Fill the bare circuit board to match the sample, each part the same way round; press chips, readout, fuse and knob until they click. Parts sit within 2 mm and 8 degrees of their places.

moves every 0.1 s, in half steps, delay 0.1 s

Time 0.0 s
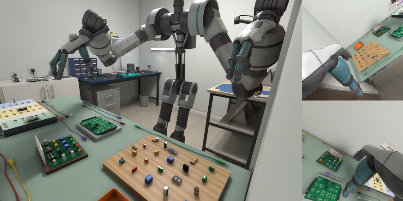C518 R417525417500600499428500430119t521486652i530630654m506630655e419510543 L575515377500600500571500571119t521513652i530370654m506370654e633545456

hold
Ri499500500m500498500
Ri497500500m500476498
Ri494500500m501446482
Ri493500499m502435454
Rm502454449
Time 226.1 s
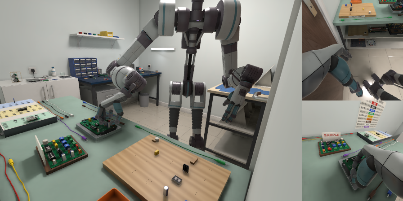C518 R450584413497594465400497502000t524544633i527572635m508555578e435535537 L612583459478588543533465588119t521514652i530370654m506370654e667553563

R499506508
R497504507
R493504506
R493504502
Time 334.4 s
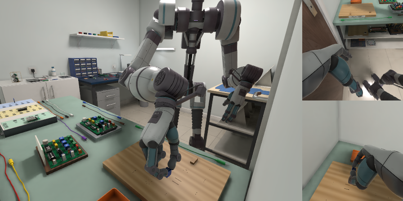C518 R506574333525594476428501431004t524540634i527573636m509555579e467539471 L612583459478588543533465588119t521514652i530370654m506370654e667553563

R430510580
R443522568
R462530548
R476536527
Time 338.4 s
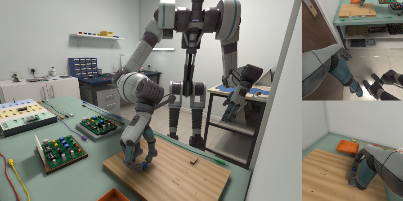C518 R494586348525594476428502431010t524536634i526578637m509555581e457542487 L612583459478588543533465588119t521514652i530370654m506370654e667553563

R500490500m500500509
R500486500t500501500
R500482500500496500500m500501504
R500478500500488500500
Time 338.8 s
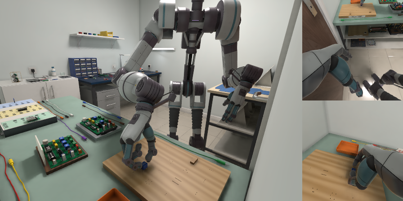C518 R494583348525594476428502431008t524538634i526578636m509554591e456542487 L612583459478588543533465588119t521514652i530370654m506370654e667553563

R499480497501474498500
R497486497501460498500
R493488495501448498500e441452496
R493486495503442499500
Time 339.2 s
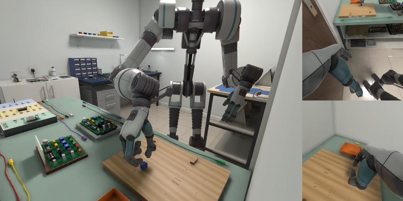C518 R494580348529594483444502417008t524538634i526578636m509555592e448535487 L612583459478588543533465588119t521514652i530370654m506370654e667553563

R493484495503438499500
R493486495503436497500
R490490492501434496500
R488494491501434496500
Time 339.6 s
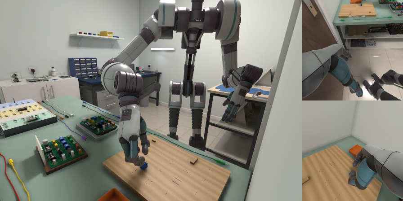C518 R493577347533594499484504401008t524538634i526578636m509555592e439524482 L612583459478588543533465588119t521514652i530370654m506370654e667553563

R488504491503436497500
R492508493503436499500
R498512493503436499500
R500512494501438498500
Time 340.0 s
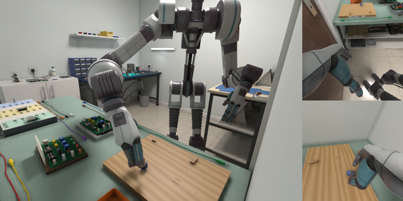C518 R491578346530594514529505404008t524538634i526578636m509555592e441519472 L612583459478588543533465588119t521514652i530370654m506370654e667553563

R502512494503446499500
R501510496502454501500
R501508498502464501500
R501506498502474501500
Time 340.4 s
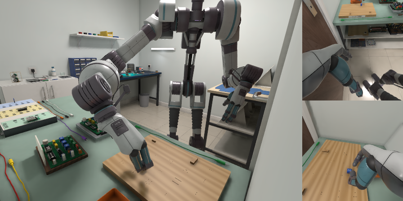C518 R491580346523594525561506421008t524538634i526578636m509555592e449516461 L612583459478588543533465588119t521514652i530370654m506370654e667553563

R500504500502484501500
R502502501502490501500
hold
R501500498500498500500
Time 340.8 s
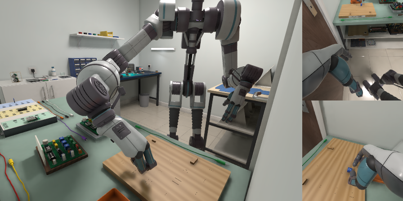C518 R491582346520594528570507429008t524538634i526578636m509555592e451515457 L612583459478588543533465588119t521514652i530370654m506370654e667553563

hold
R500500500
hold
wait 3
R509504505
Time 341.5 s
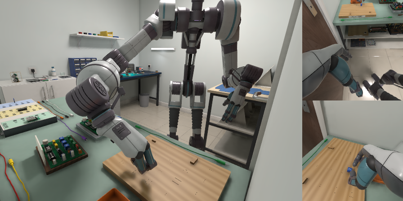C518 R491581346520594528570507429008t524538634i526578636m509555592e452515457 L612583459478588543533465588119t521514652i530370654m506370654e667553563

R517508511
R516512513500502500500
R510510508
R505510504
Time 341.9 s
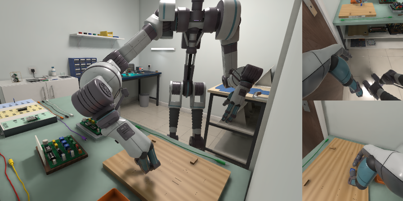C518 R494583348520594528569507428008t524538634i526578636m509555592e451517459 L612583459478588543533465588119t521514652i530370654m506370654e667553563

R502508501t500501500i500498500
R500508500t500505500i501495500
Ri501495500
R500502500i501494500
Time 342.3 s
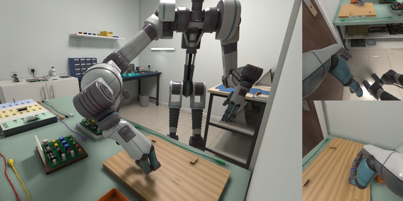C518 R494585348520594528569507428002t524542634i527574636m509555592e452518459 L612583459478588543533465588119t521514652i530370654m506370654e667553563

Rt500503500i500495500
Rt500499499i500499499
Rt501503497i501496497m500500499
Rt501507495i501493495m500499496
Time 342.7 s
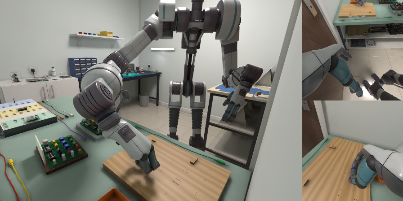C518 R494585348520594528569507428001t524542633i527572635m509555592e452518459 L612583459478588543533465588119t521514652i530370654m506370654e667553563

Rt502510495i502491495
R500500500t501510495m500500496
Rt501511495i502490495m500500496
Rm500500496
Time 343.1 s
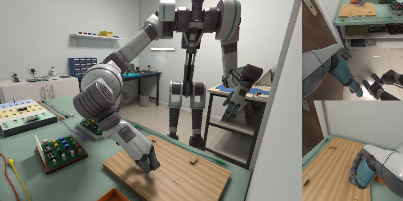C518 R494585348520594528569507428001t524542633i528572635m509554587e452518459 L612583459478588543533465588119t521514652i530370654m506370654e667553563

Rm500500496
hold
R500498500m500500496
R500494500
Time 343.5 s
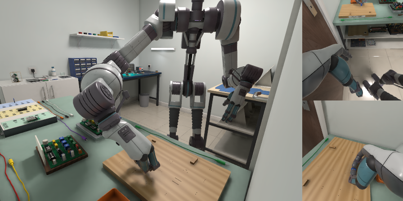C518 R494585348520594528569507428001t524542633i527572635m509554582e452518459 L612583459478588543533465588119t521514652i530370654m506370654e667553563

R500488500
R500484500m500501498
R499472502500504500500
R493460508500510500500
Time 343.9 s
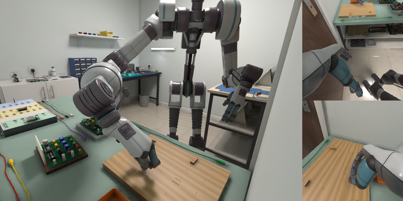C518 R494581348520594528569507428001t524542633i527572635m509555579e450517460 L612583459478588543533465588119t521514652i530370654m506370654e667553563

R476456527500520500500
R458462552500532500500e420494585
R436478582501544498500e398492624
R420490600501552498500
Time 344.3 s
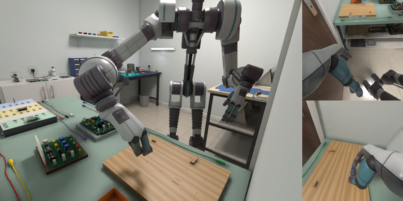C518 R487574357525594523552507415001t524542633i527572635m509555579e435515476 L612583459478588543533465588119t521514652i530370654m506370654e667553563

R415500609501556498500
R417500607499556497500
R417502607499556497500
R417502607501556498500
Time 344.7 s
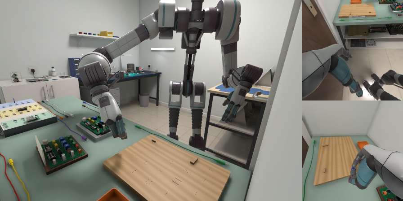C518 R470573379532594511515506401001t524542633i527572635m509555579e417508507 L612583459478588543533466588119t521514652i530370654m506370654e667553563

R422502603500552500500
R426502596500550500500
R432504587501546498500e455398581
R436502582503544499500e461390562
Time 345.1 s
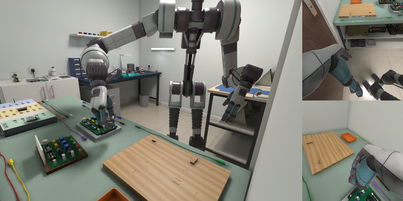C518 R455574398535594498479506402001t524542633i527572635m509555579e405490529 L612583459478588543533466588119t521514652i530370654m506370654e667553563

R439500579502542501500e469394552
R442502576502540501500e476398540
R446502573500538500500e480394524
R445500571500536500500e484386507
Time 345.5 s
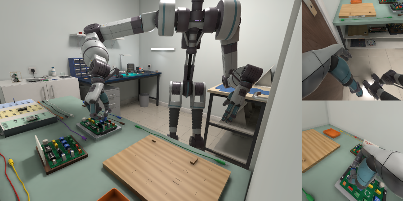C518 R443573413533594489453506412001t524542633i527572635m509555579e400467538 L612583459478588543533466588119t521514652i530370654m506370654e667553563

R447502570500536500500e490384487
R449500564500536500500e495392479
R461508556503530499500
R470506540500522500500
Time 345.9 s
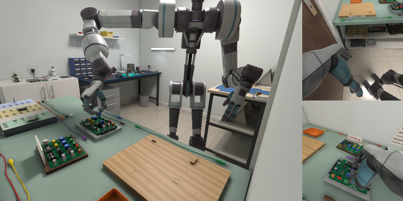C518 R433574426530594481434506425001t524542633i527572635m509555579e399446534 L612583459478588543533465588119t521514652i530370654m506370654e667553563

R479508526500516500500
R487510516502510501500
R495508507
R499504502502502501500
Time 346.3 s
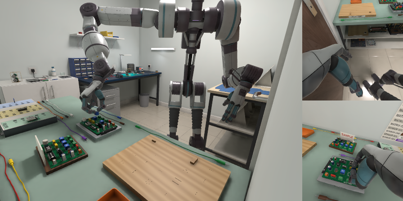C518 R430576430528594479428506431001t524542633i527572635m509555579e399445534 L612583459478588543533465588119t521514652i530370654m506370654e667553563

hold
hold
hold
hold
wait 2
